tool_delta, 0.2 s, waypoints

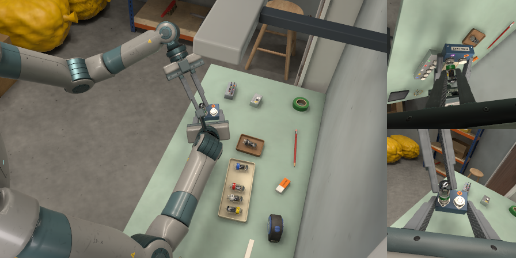R 94 980 908, 8 43 90, 98 -18 0, 69. L 64 935 910, 45 67 -59, 89 -27 37, 20. Camera 1942, 3 76 65, 100 -4 0

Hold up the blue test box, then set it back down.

R508499493501502501490 L509501506499503500480
